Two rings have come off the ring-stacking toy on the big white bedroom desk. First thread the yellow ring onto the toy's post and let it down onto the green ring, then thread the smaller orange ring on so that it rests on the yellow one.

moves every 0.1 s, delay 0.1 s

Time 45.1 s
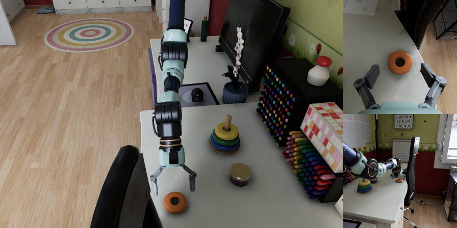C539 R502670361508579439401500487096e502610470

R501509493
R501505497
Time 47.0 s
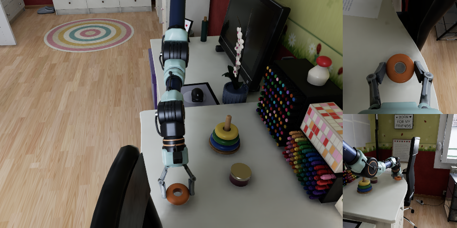C539 R507663364509579439401500485068e505618478

R530476541501496500500
R531477541501496499500
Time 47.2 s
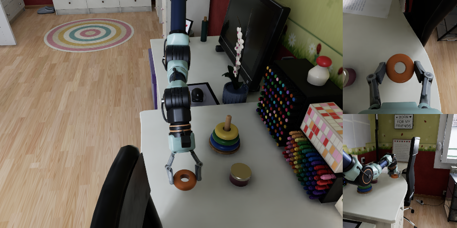C539 R513657373510578439402499482068e507624486

R532478540501496499500
R532477542500496499500
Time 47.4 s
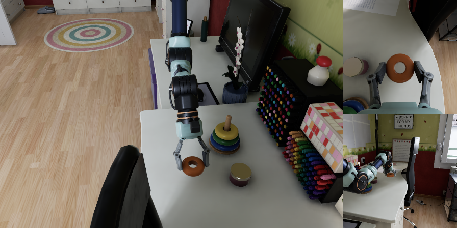C539 R519652381512579439402500480068e509628492

R531479541500496500500
R531479542501496500500
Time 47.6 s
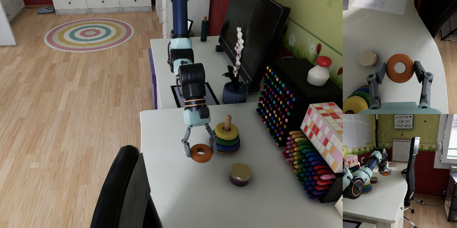C539 R525647390514578439403500477068e511631497

R532479542501496500500
R533480542501496500500
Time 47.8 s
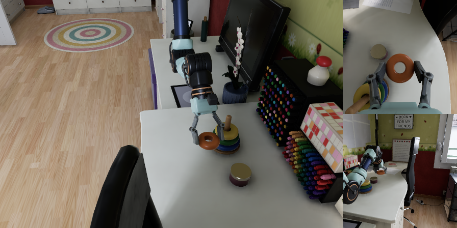C539 R532643399515578440403499475068e513633502

R532484542501495500500
R530489539501495499500
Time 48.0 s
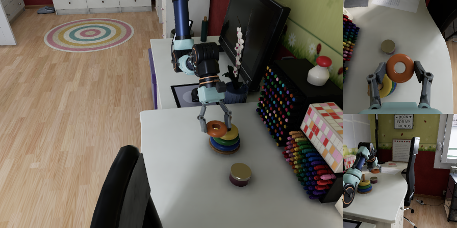C539 R538639408517579440404499472068e515635506

R525494534501496499500
R519498525
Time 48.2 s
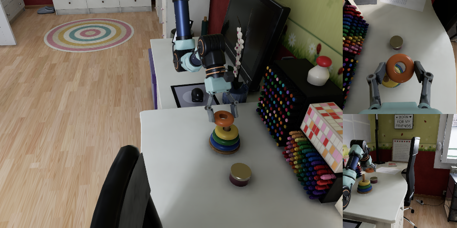C539 R544637416519579441405500469068e516636510

R513501516500498500500
R507501508
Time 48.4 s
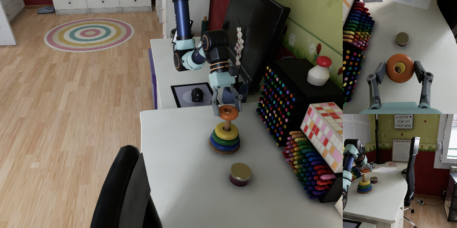C539 R548636421520579442405500468068e516637512

hold
hold
